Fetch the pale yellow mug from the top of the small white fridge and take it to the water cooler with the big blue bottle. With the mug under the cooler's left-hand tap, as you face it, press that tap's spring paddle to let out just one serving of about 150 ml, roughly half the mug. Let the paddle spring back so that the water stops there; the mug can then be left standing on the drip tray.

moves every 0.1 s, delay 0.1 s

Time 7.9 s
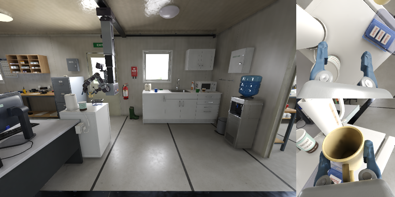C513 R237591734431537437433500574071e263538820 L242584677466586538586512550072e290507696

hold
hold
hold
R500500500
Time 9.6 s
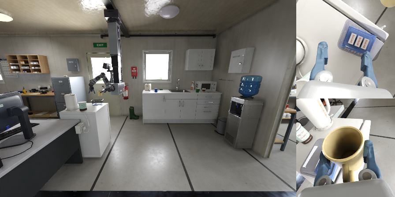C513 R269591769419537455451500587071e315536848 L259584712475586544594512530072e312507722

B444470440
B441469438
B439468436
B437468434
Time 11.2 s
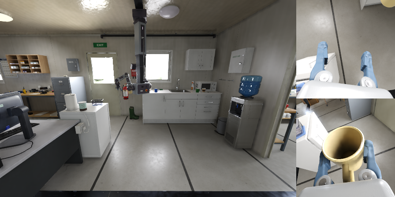C513 R408591824410537521523500597071e493536852 L362584789511586550590512459072e407507761

B471483469
B476486474
B482490480
B488493487
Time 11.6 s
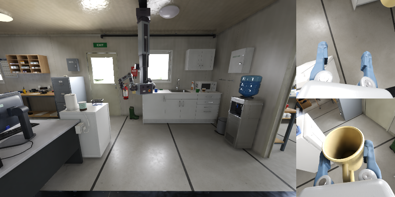C513 R427591823412537529532500595071e512536844 L378584792516586549586512451072e418507761

B494496494
B498497497
B500494494
B501487488
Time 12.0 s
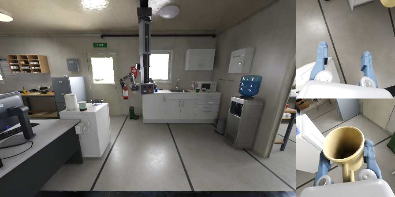C513 R432591824413537531534500594071e516536843 L382584794517586548585512449072e421507761

B501480481
B500473474
B499466468
B499460462
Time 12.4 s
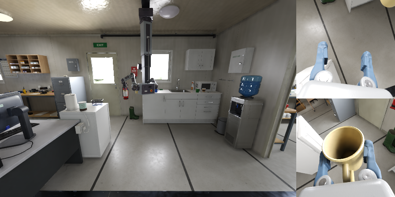C513 R444591832415537537540500592071e533536846 L393584805520586547582512444072e432507772

B499455457
B499450452
B499445448
B499441444
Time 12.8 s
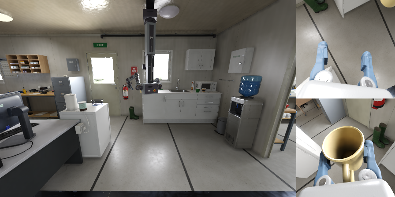C513 R474591846421537548552500586071e566536848 L420584827526586544573512433072e455507789

B498437441
B498434438
B498432435
B498430433
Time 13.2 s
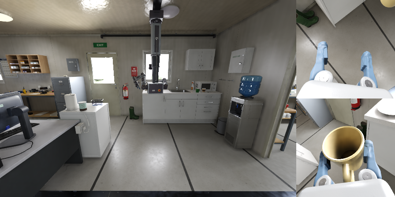C513 R518591859431537562567500574071e609536844 L460584850534586538559512420072e489507807

B497429432
B497429432
B497429433
B498430434
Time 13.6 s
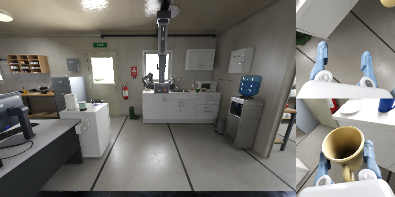C513 R568591863445537575581500559071e654536829 L510584866541586530542512410072e529507818

B498432435
B498434437
B498437440
B498441443
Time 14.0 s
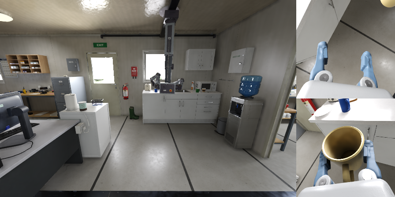C513 R621591856463537585592500540071e693536808 L566584872547586521521512403072e568507821

B498445447
B499449452
B500454457
B500460462
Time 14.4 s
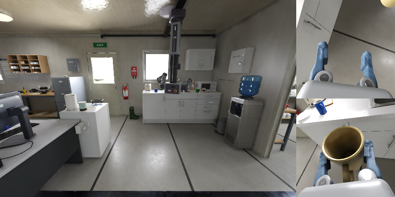C513 R653591846475537589596500527071e720536786 L599584869549586514508512401072e598507818

B500466467
B500472473
B500479480
B500486487
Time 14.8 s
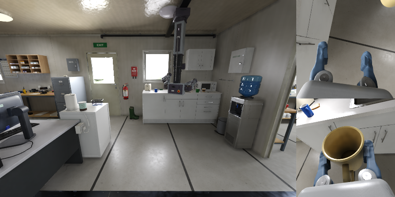C513 R674591836483537591598500518071e733536772 L623584864550586510498512401072e615507814

B500493493
B501497496
B505497494
B511494489
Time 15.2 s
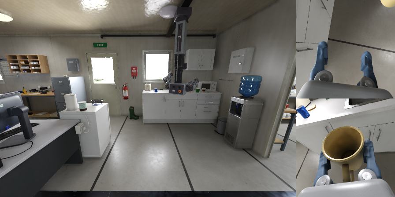C513 R678591834486537592599500516071e736536770 L628584863550586509496512401072e619507814

B518490482
B524486475
B529482469
B533479463
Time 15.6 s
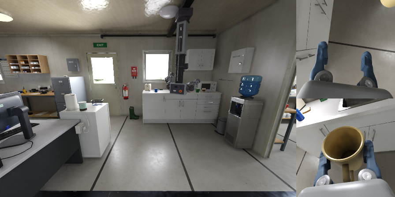C513 R692591836491537592600500509071e747536768 L643584869551586505490512401072e633507821

B538477458
B542474454
B546471450
B550468446
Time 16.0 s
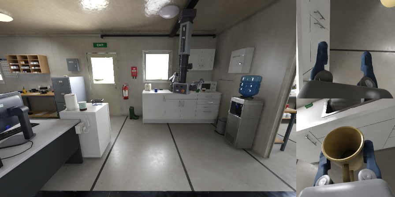C513 R721591837504537593600500496071e768536762 L678584876551586499477512404072e663507830

B553466442
B555465439
B557464436
B558462435
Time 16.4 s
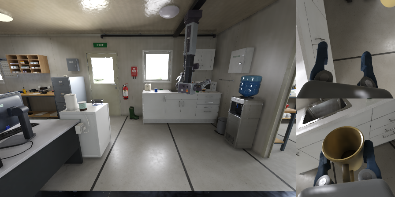C513 R762591832520537591598500478071e795536749 L726584878550586489460512409072e704507835

B559461434
B560461434
B560461434
B559462434
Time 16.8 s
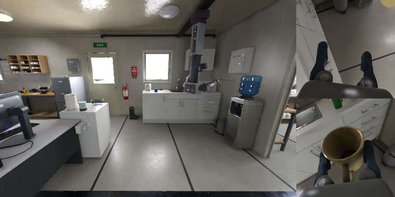C513 R805591818538537585591500459071e821536729 L779584870547586479442512419072e749507832

B558463436
B556464438
B554465440
B551467443
